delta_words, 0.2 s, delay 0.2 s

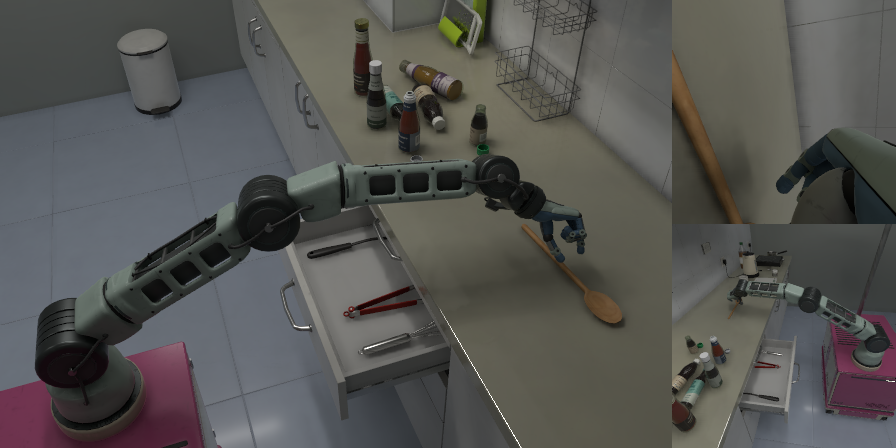R 393 898 916, 29 76 -59, 93 -6 37, 17, tips 13 18 105, 13 60 105, 5 37 62, -8 34 55, -18 33 50. Camera 1810, -4 66 75, 100 6 0

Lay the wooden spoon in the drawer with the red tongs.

R right 10 down 36 near 10 close 8t500503500i500497500m500500501r500501500l501500500
